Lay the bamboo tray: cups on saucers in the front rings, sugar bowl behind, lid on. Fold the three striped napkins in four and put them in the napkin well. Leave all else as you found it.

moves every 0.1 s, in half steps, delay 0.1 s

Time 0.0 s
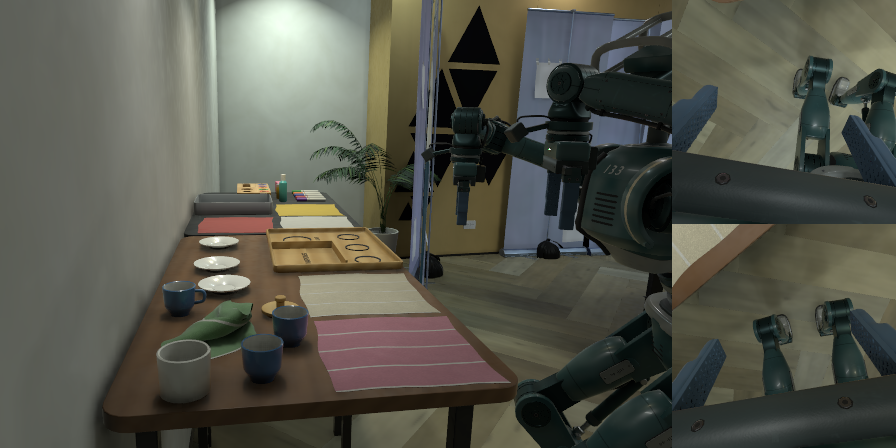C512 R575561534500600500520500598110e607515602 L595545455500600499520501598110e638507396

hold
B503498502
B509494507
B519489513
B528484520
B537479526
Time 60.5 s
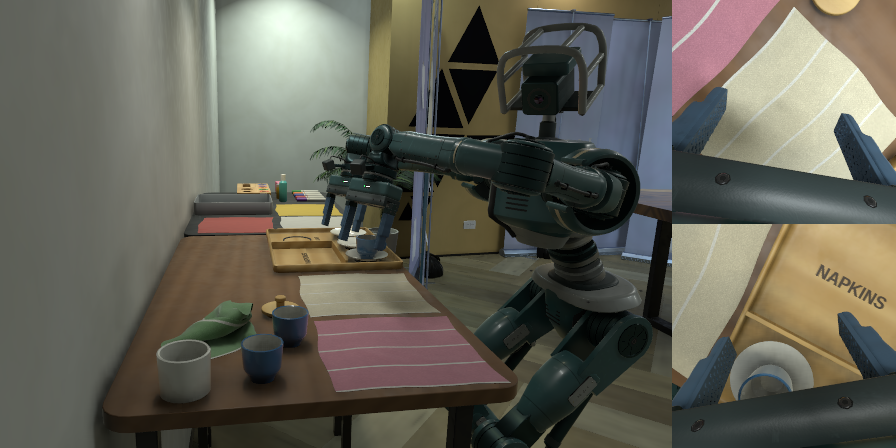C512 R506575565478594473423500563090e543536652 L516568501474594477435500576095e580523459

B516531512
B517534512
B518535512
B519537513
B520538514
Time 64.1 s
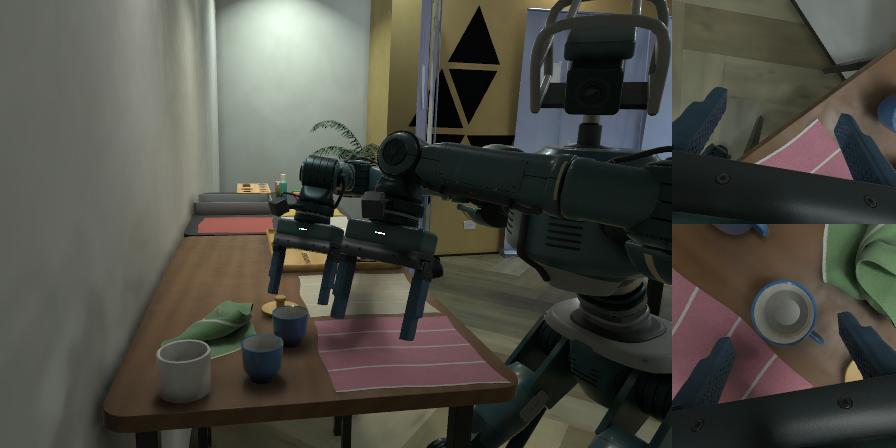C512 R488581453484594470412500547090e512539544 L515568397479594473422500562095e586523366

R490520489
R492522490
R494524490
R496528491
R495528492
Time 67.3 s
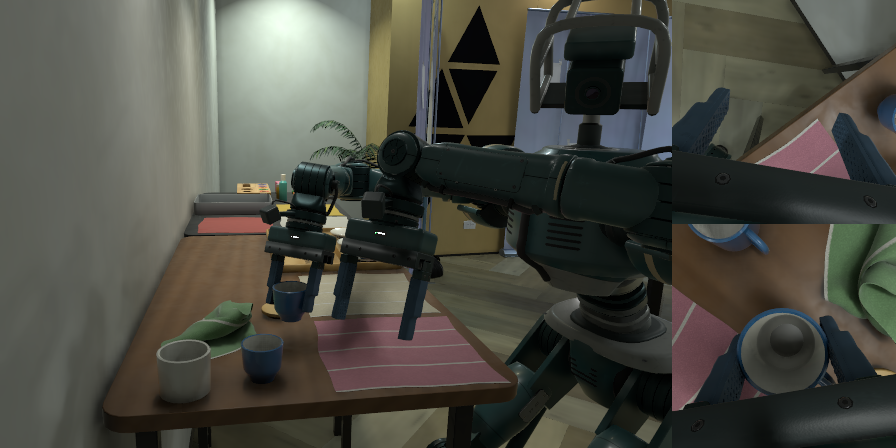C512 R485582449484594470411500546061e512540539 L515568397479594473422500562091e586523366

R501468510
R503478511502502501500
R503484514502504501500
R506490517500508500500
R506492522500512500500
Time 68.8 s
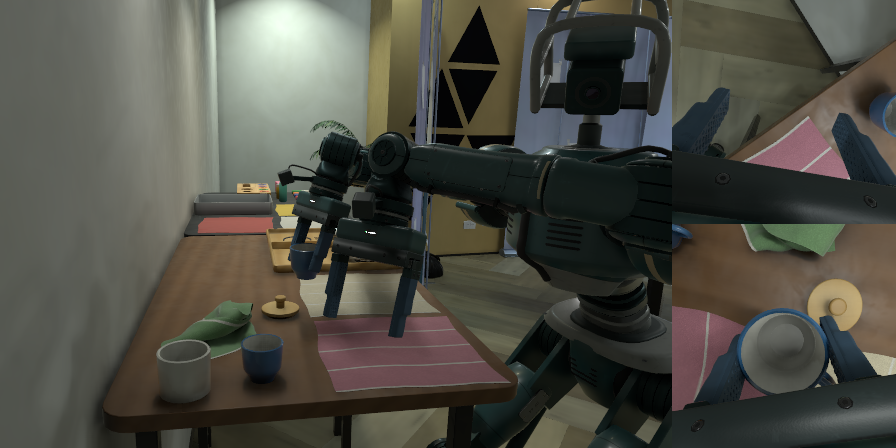C512 R490571472472594481444500583061e515534555 L512569401480594473420500561091e583523369

R510494546500536500500 L465508535500494500500
R509494547500536500500 L463508539500492500500
R509494547500534500500 L462508540500492500500
R511496544501534498500e512488523 L461508542499494502500
R510496541501534498500 L458508543501494503500
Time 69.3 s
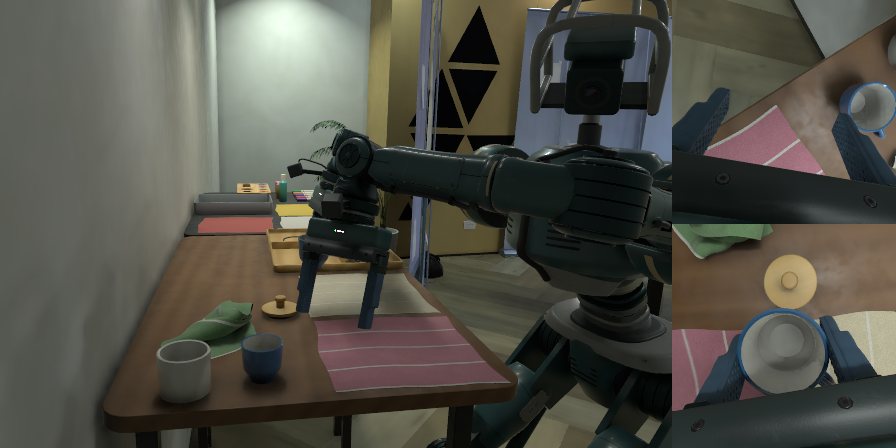C512 R492570485467594491474500596061e518533563 L502571411482594471417501555091e573523380

R508496542500532500500 L457508544502494501500
R509496540500530500500 L457508544500492500500
R510496538500530500500 L461508542499492502500
R510496534500528500500 L465508540499494502500
R508498530500524500500 L467506536500496500500
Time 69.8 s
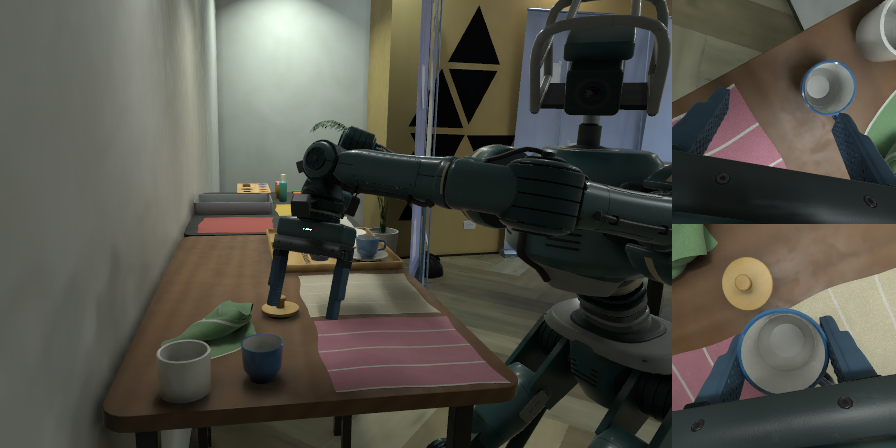C512 R495569495466594501503500600061e521531568 L491573422483594470413500550091e563525396

R507498527500520500500 L470506531500496500500
R507498523500518500500 L475506527502496501500
R504498516500514500500 L481504521501496503500
R502498513503510499500 L486502515
R502498508 L491502507
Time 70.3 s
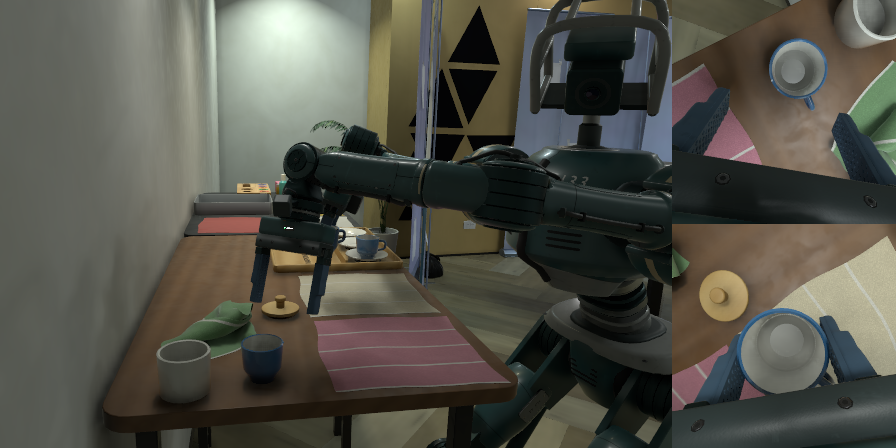C512 R496568501466594507519500598061e523532571 L484575430484594470411500546091e559527409

R502500501500502500500 L496500502500500500500
hold
R500500500
L500500500
L498504496
L493510491
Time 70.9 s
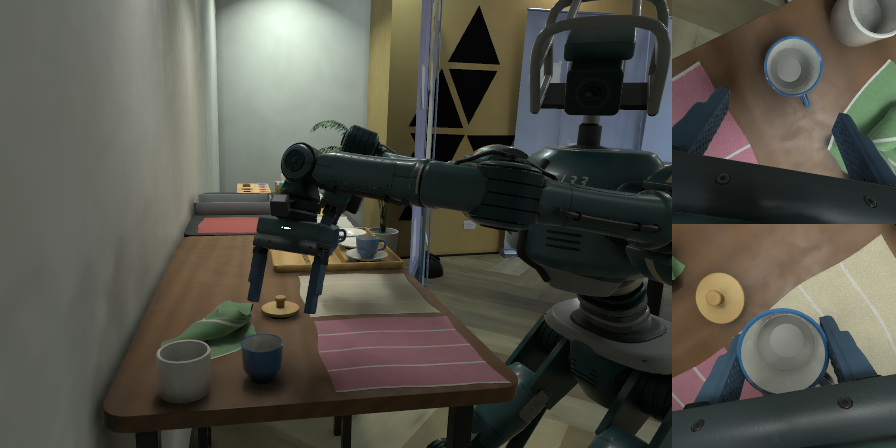C512 R496568502467594508521499598061e523531572 L483575430484594470411500546091e558527411

L491514488
L490516485
L490518482
L490518482
L489520484
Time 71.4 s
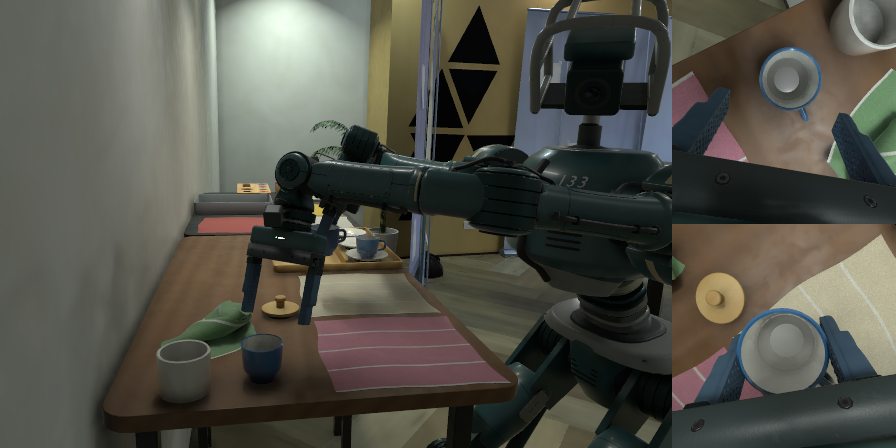C512 R496568502467594508521499598061e523531572 L481578427484594470411500546091e558529412

L489522484
L490522485
L492520486
L494522490
L496524491
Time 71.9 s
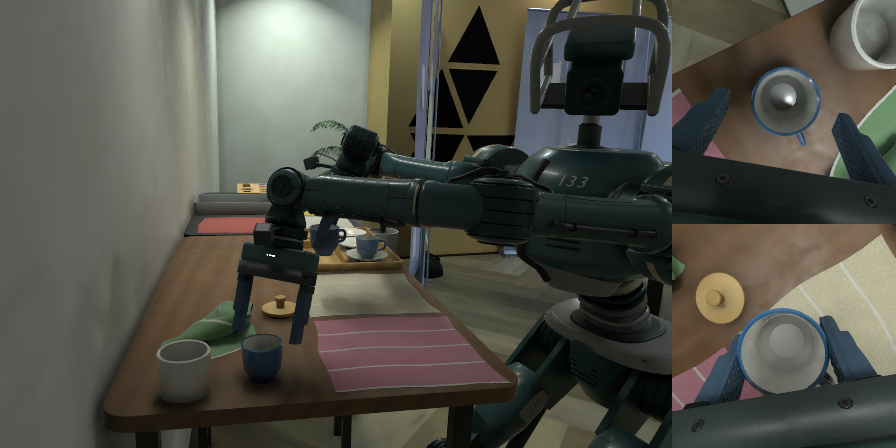C512 R496568502467594508521499598061e523531572 L478584423484594470411500546091e557533413

L495526492
L496528491
L497528493
L497524493
L498518496
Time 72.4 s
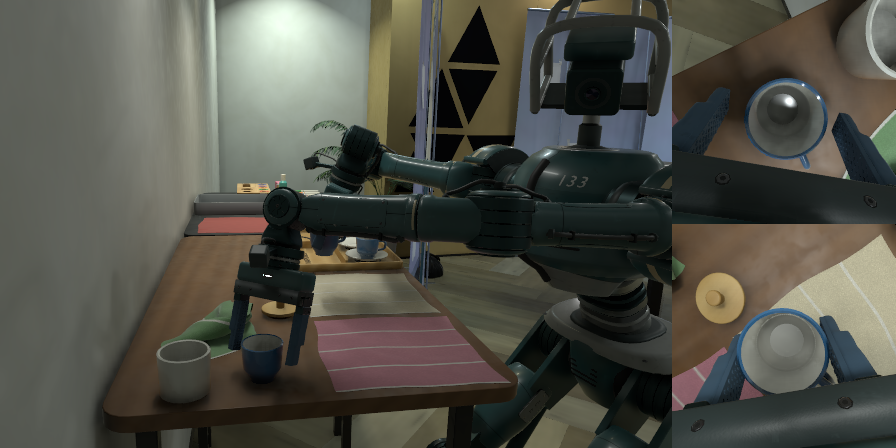C512 R496568502467594508521499598061e523531572 L477591420484594470411500546091e557537413

L498512496
hold
hold
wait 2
L500500500500500500460
L500500500498500499460
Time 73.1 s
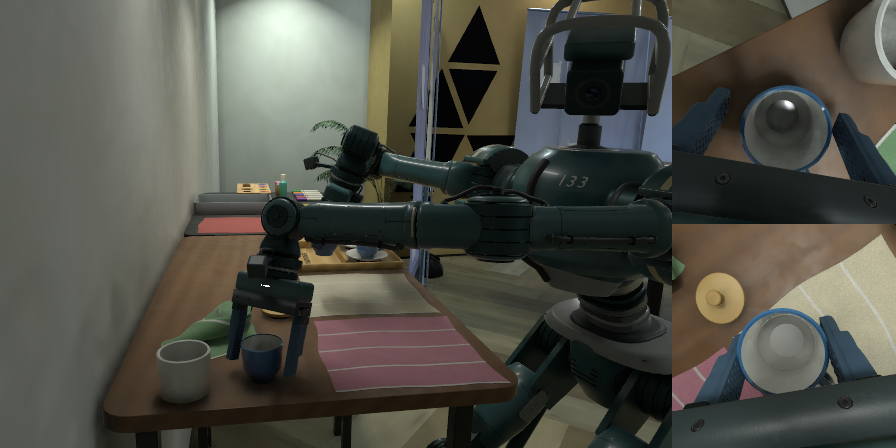C512 R496568502467594508521499598061e523531572 L477594420484594470411500546091e557538413

L500500500498500499460
L500500500500500500460
L500500500502500501460
L500500500500500500460
L500500500500500500490
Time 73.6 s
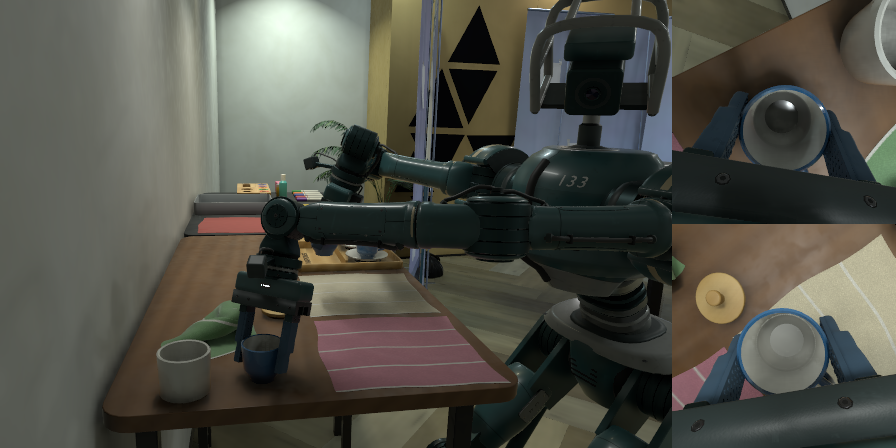C512 R496568502467594508521499598061e523531572 L477594420484594470411500546061e557538413

L500500500500500500490
L500500500500500500490
hold
hold
hold
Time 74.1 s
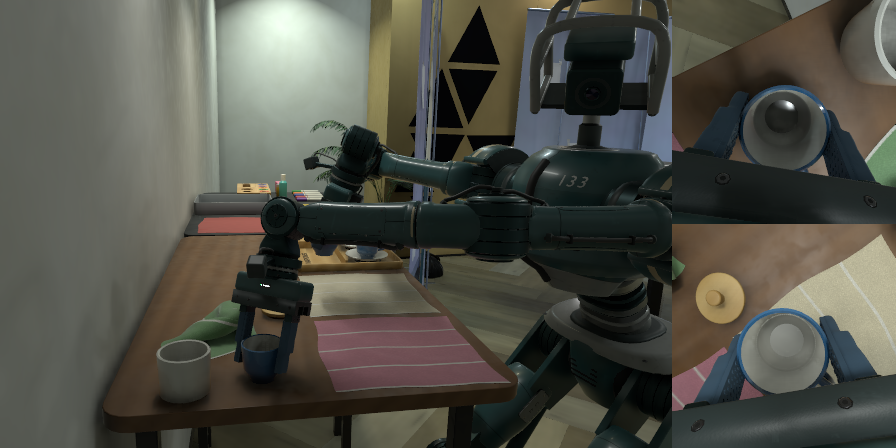C512 R496568502467594508521499598061e523531572 L477594420484594469411500546061e557538414

hold
L502486501
L502472504
L505458503
L505452503
L505448503502498501500
L507450504
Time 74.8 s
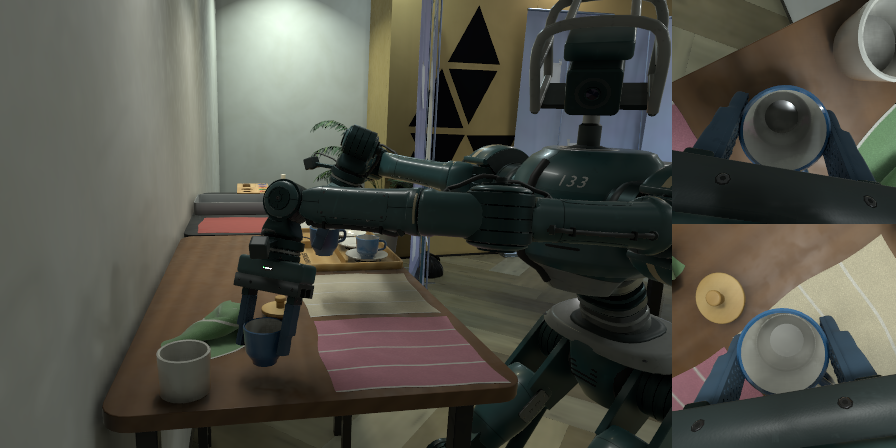C512 R496568502467594508521499598061e523531572 L477586420484594469411500546061e557534412

L507458504
L506468506
L508478507500502500500
L511484509500504500500
L514488511500508500500
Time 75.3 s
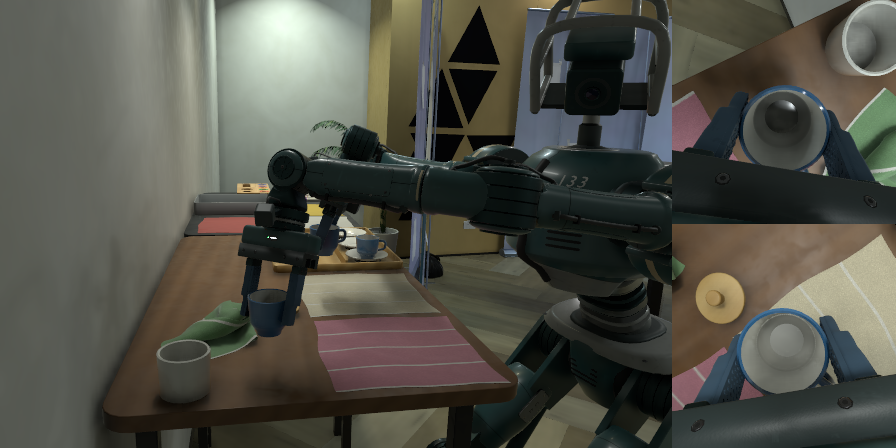C512 R496568502467594508521499598061e523531572 L479576422484594470411500546061e558529411

L516490512500512500500
L518490513500516500500
L521490515500520500500
L523490516501524498500
L526490518501526498500
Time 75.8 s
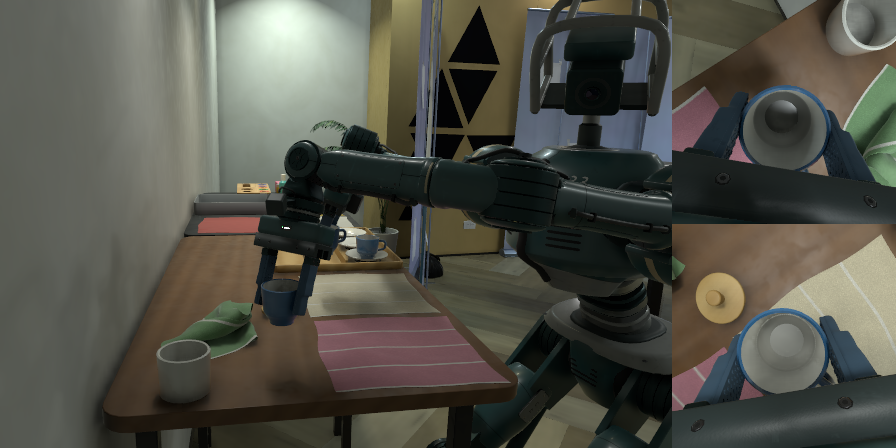C512 R496568502467594508521499598061e523531572 L484573425480594472418499557061e560526404

L528490519500528500500
L527492521500530500500
L529492522500532500500
L531492523500532500500
L531492523500534500500
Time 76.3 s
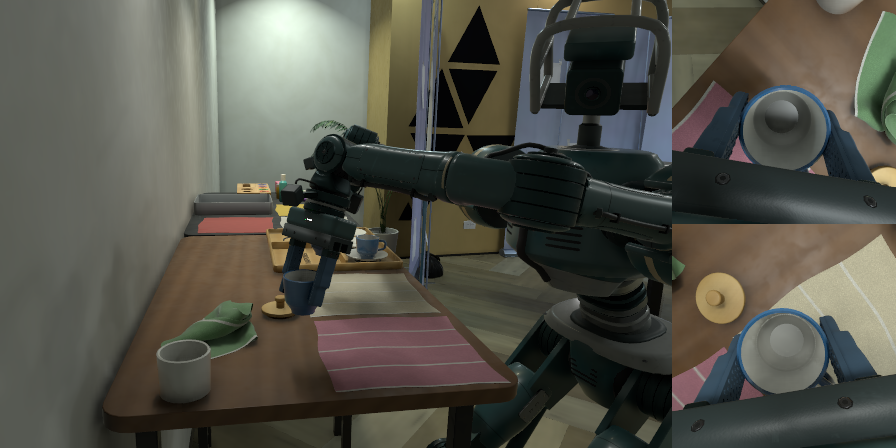C512 R496568502467594508521499598061e523532572 L491571431473594478436500577061e564524395

L532494524501536498500
L532494524501536498500
L532494524500534500500
L532494524500534500500
L532496521500534500500
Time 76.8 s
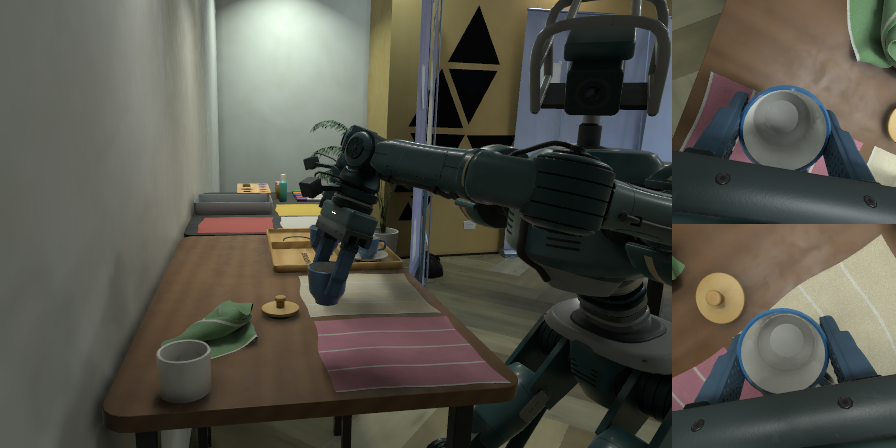C512 R496568502467594508521499598061e523531572 L500569437468594488464500593061e568523388

L531496523501534498500
L529496522501532498500
L527496521500532500500
L526496518500530500500
L525496517500526500500
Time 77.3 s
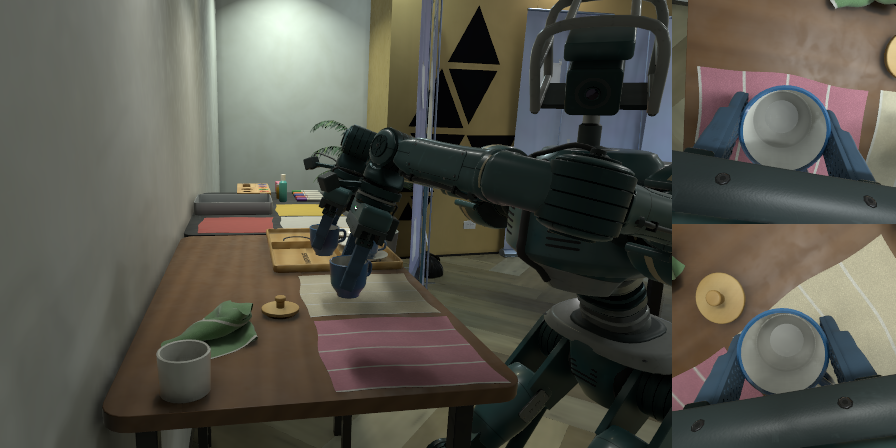C512 R496568502467594508521499598061e523531572 L508568443466594498494500600061e570523383

L523498516500524500500
L520498514500520500500
L517498510501518498500
L513498510501514498500
L509498508500510500500
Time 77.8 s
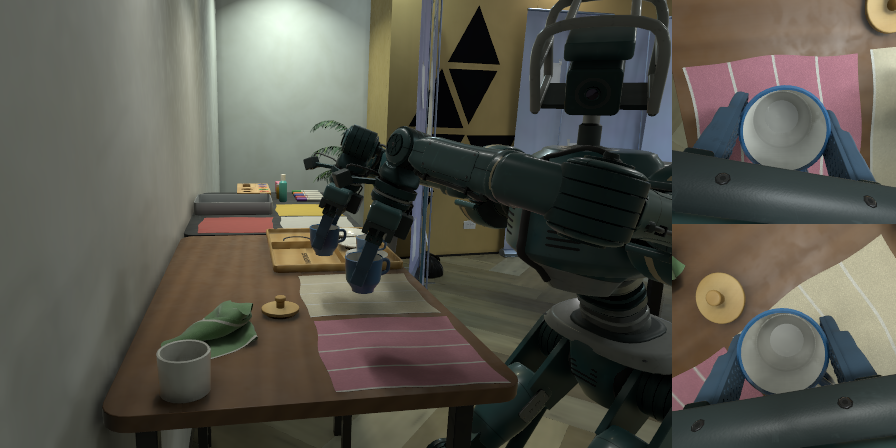C512 R496568502467594508521499598061e523531572 L514567447466594505516500599061e572524380

hold
L502498501500502500500
hold
hold
hold
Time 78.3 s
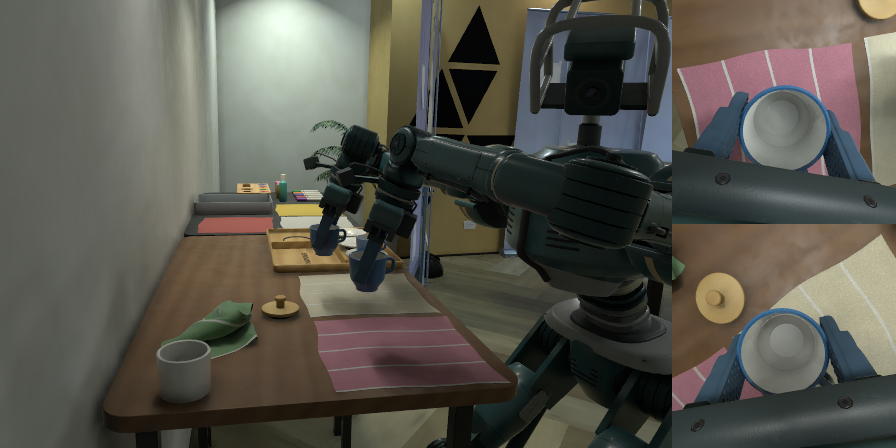C512 R496568502467594508521499598061e523531572 L515567448467594507521500598061e572524380

B499498500
B498495499
L500500500 B497492498
B496490496
B494486496
B492483495
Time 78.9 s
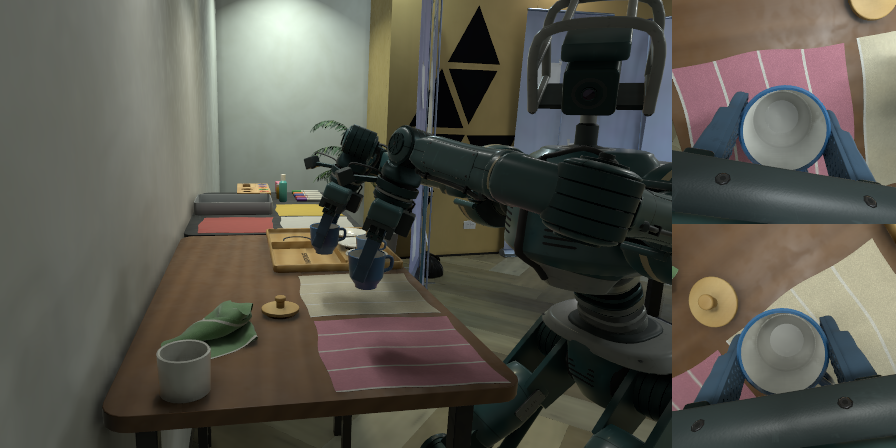C512 R496568506467594508522499598061e524531575 L515567452467594507521500598061e572524384

B491480494
B490478493
B490475493
B489473493
B487471492
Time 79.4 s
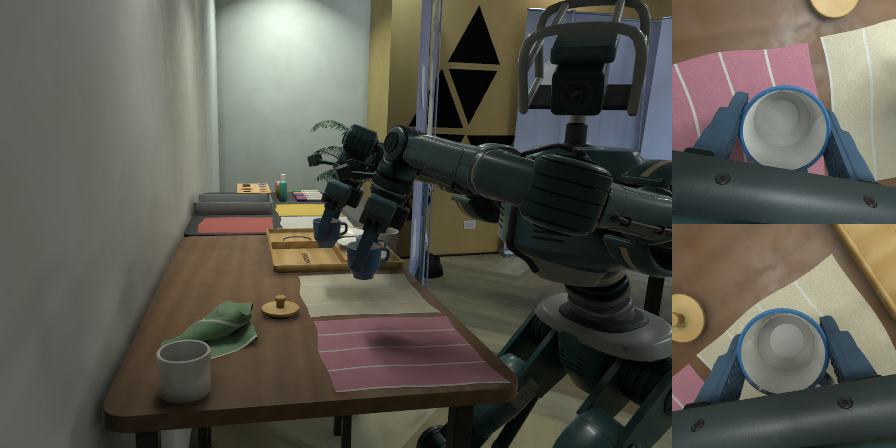C512 R497568521467594509524499597061e526531590 L515567466467594508523500597061e570524397

B486469491
B485466490
B485465490
B484463489
B484463489
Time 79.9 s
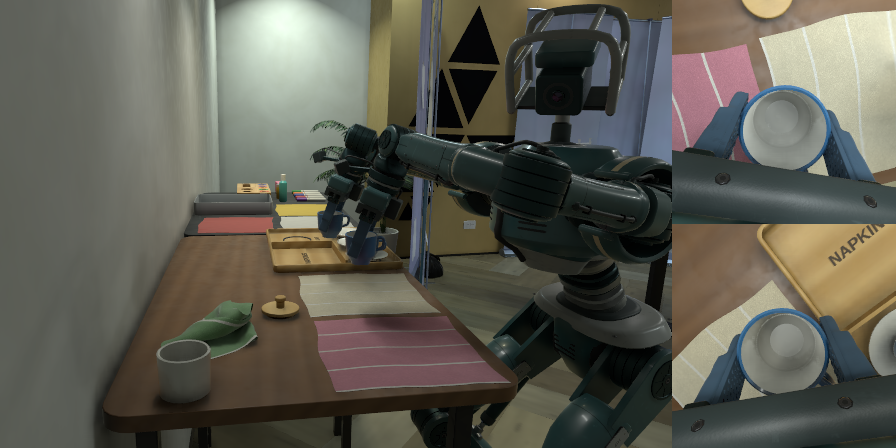C512 R499568544467594510527499596061e530531612 L514567489467594509526500596061e567524418

B483461489
B483461489
B483461488
B483461488
B483460488
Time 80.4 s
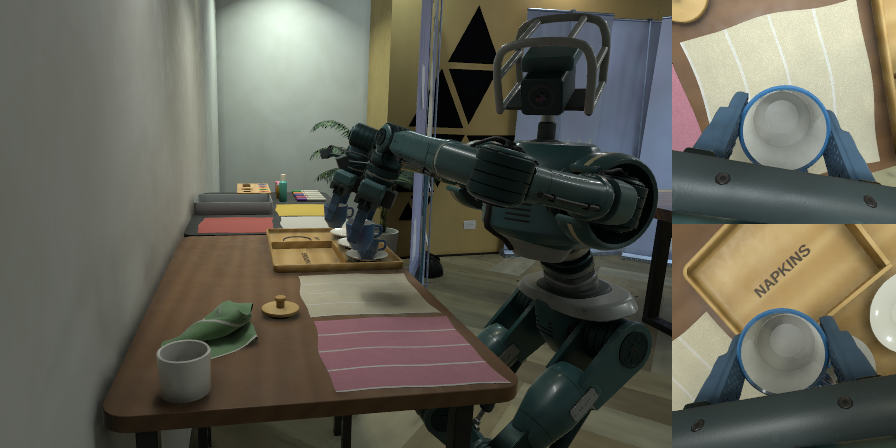C512 R502568572468594511531500595061e536531638 L515567516468594511531500595061e565524442

B483460489
B483461489
B483462489
B484463489
B485465490
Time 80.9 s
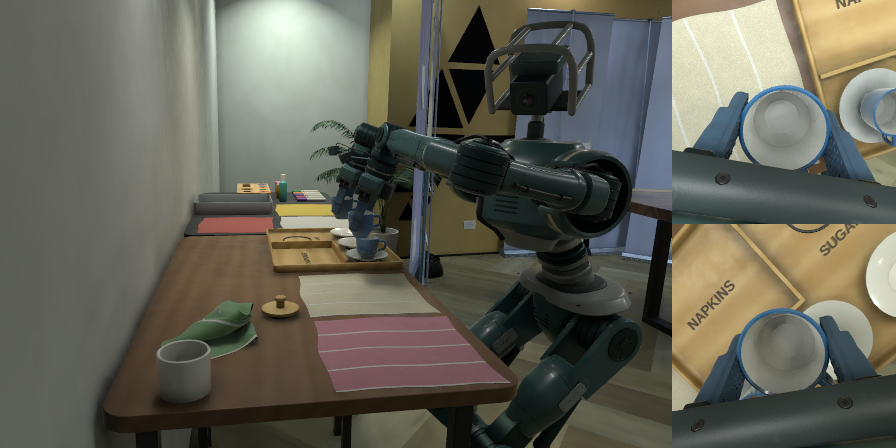C512 R506568600468594512535499594061e543531665 L517567543468594512535500594061e564524468

B485466490
B486468491
B487470491
B488471492
B489474492
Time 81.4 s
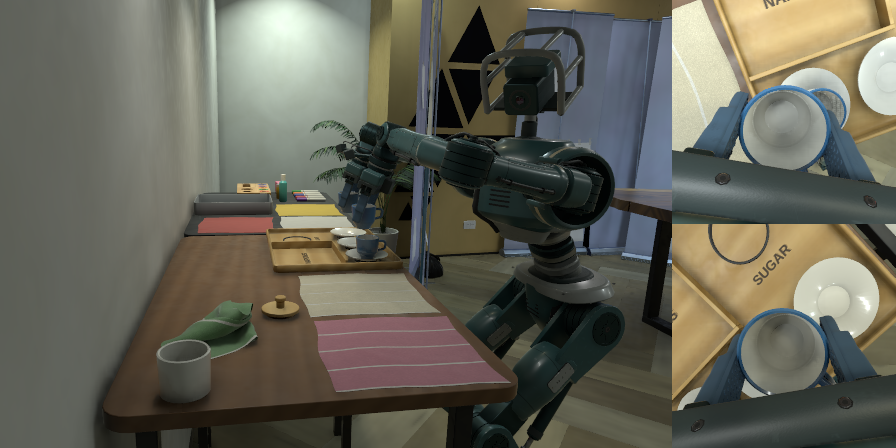C512 R511568623469594514539499592061e550531687 L520567567469594513538500593061e563524490

B490477493
B491480494
B492482495
B494485496
B495488497
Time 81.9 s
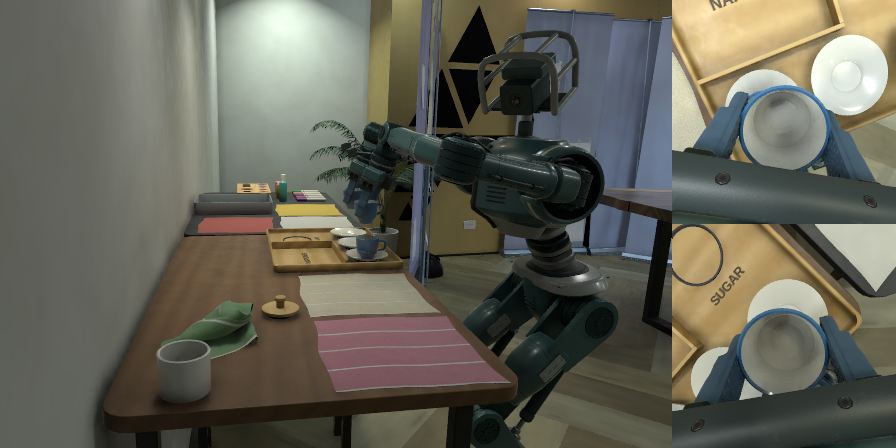C512 R515568639469594514541499591061e556531702 L522567582469594514540500592061e564524504

B496491497
B497494498
hold
hold
hold
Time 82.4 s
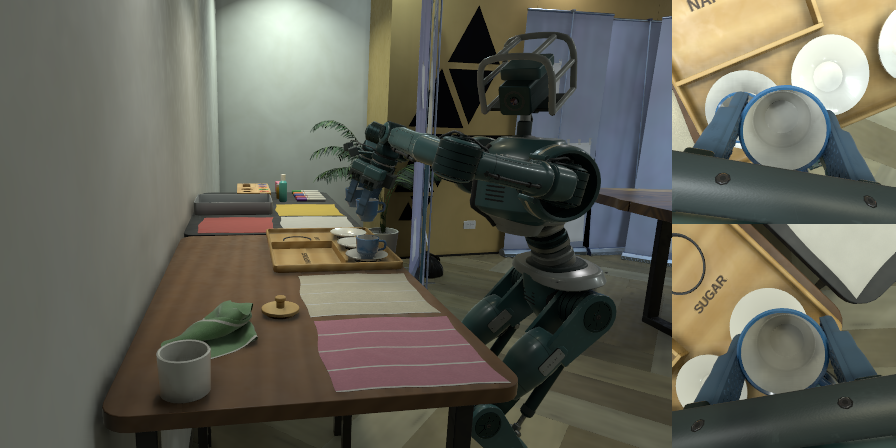C512 R516568645469594515542500591061e557531707 L523567588469594514541500591061e564524510

hold
R499506497
R497516493
R493522491
R493526489
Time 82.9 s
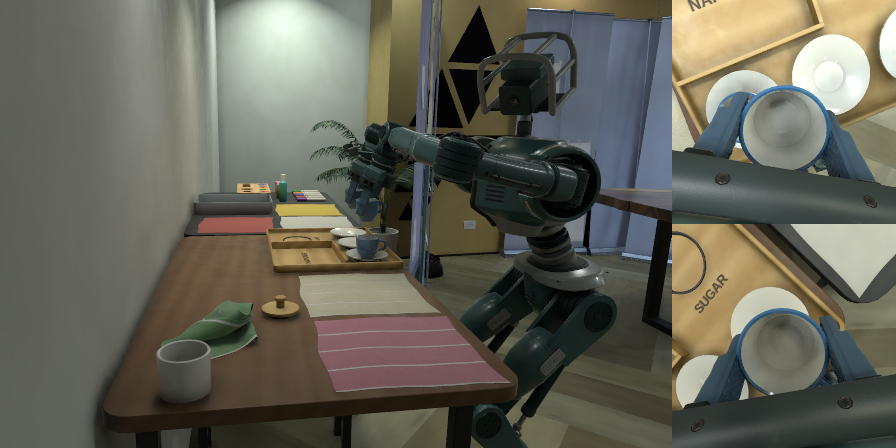C512 R516570644469594515542499591061e557532707 L523567588469594514541500591061e564524509

R493530489
R493532489
R491532488
R491534488
R493532489499500502500
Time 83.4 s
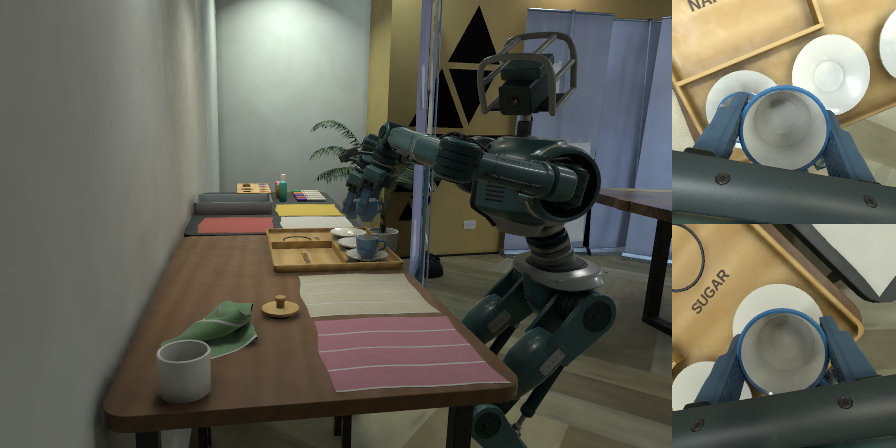C512 R514578641469594515542499591061e555535704 L523567588469594514541500591061e564524509

R494530490
R497526493
R498522496
R499518497
R500514500
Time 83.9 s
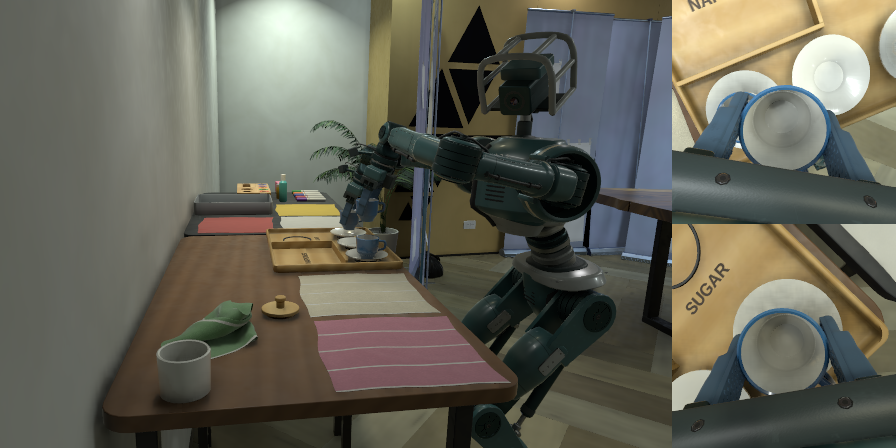C512 R512586639469594514542500591061e553538703 L523567588469594514541500591061e564524509

R500510500
R500508500
hold
hold
hold
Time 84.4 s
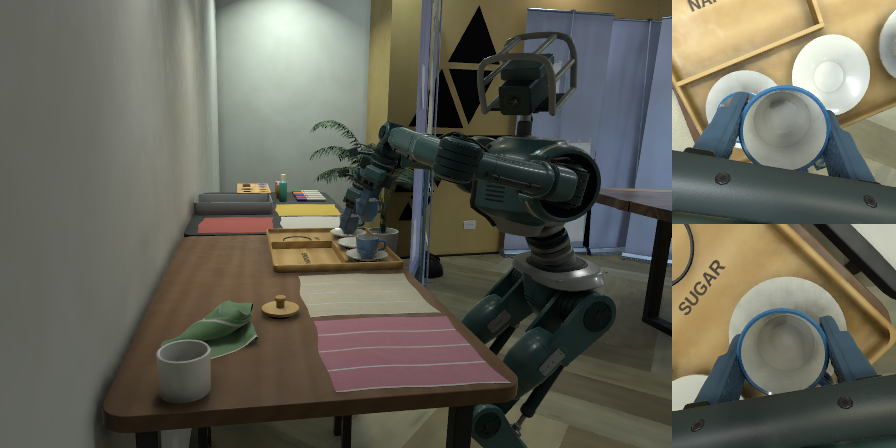C512 R512589639469594514542500591061e553539703 L523567588469594514541500591061e564524509

R500502500
R501504498500498500500
R501504498
R500504500
R500504500
R500504500
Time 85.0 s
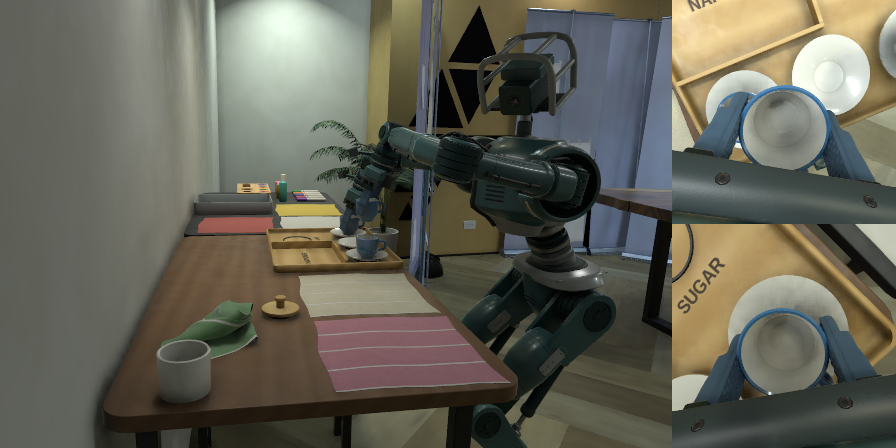C512 R512590639468594514541500591061e553540703 L523567588469594514541500591061e564524509

R500504500
R500506500
R500506500
R500500500
hold
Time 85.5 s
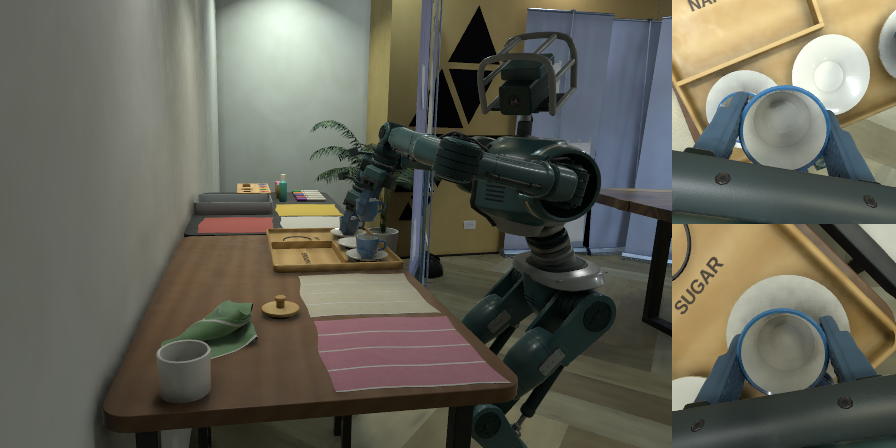C512 R512591639469594514541500591061e553540703 L523567588469594514541500591061e564524509

hold
hold
hold
hold
R500500500500500500527
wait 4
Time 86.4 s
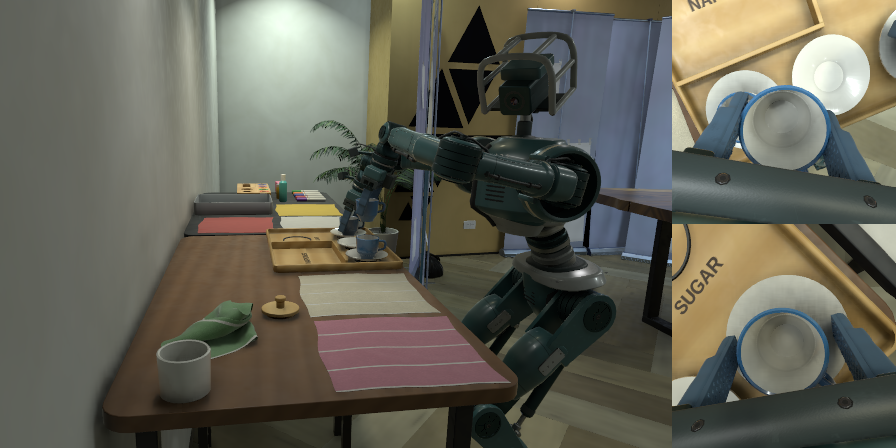C512 R512591639469594514541500591084e553540703 L523567588469594514541500591061e564524509

hold
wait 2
R503490499
R504478498
R505466499
R505462499501500498500
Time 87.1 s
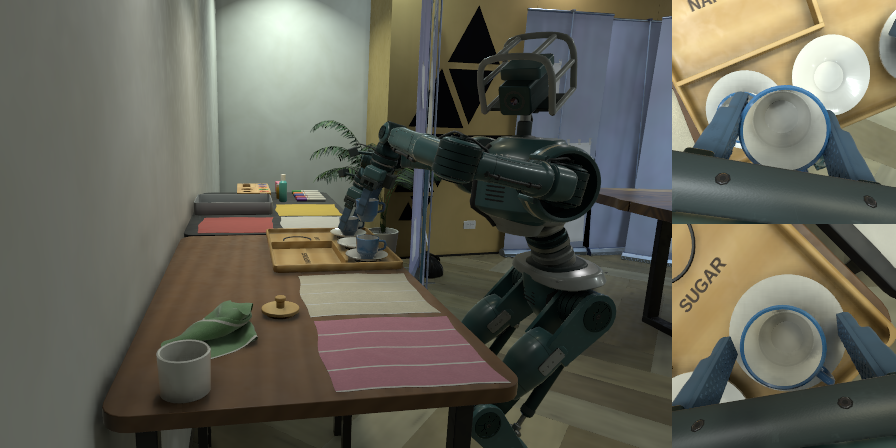C512 R513588638469594514541500591088e553539703 L523567588469594514541500591061e564524509

R507460497
R505458496500502500500
R504462498
R500468500498500499467
R493474503499496497500
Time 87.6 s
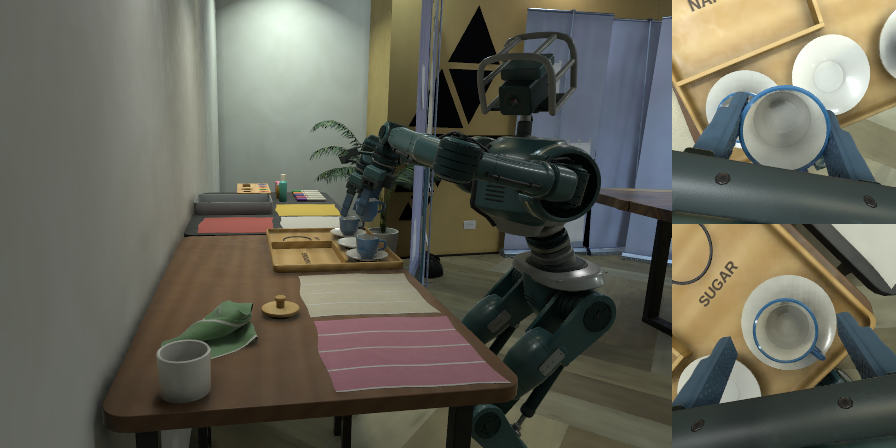C512 R514577638469594514541500591088e553535702 L523567588469594514541500591061e564524509

R487478506501492498500
R476480509499488497500 L500502504
R467480513499482497500 L500504512
R459482518499478495500 L498508522
R454484519499474495500 L496510530
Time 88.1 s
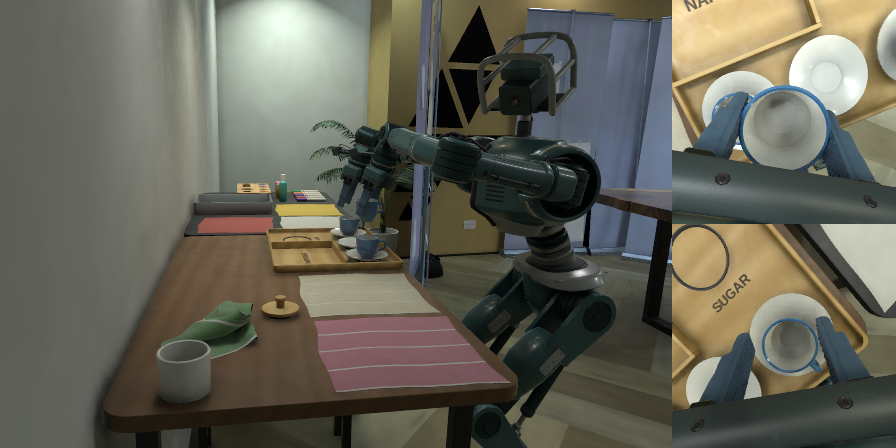C512 R508571640470595510531499595055e553533703 L523568589469594514541500591061e564524510

R451484520499472495500 L496514535
R451486520499472495500 L497516540
R455488517499476497500 L496516542
R460490516499478497500 L496514542
R470492512499482497500 L495514539
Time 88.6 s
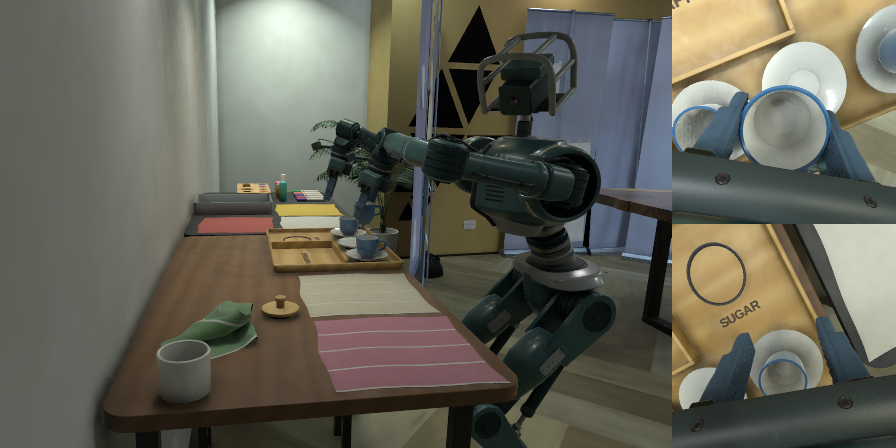C512 R495568645473596502507500600055e554533703 L522572600469594514541500591061e560525519

R479494508499488497500 L496512535
R488496505500494500500 L497510528
L499506521
L500504512
R500500500500500500500
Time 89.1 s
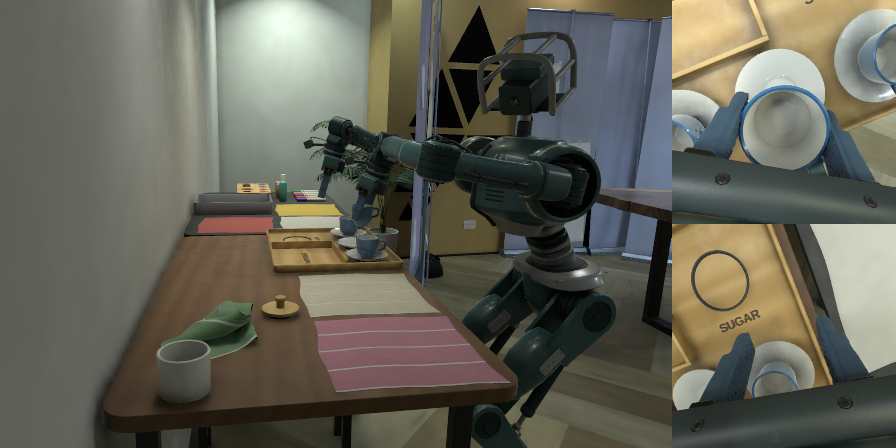C512 R491566646475597500499500600055e553533702 L521575607469594514541500591061e558527527

hold
hold
L498504499
L496512500
L495518501
L493522503
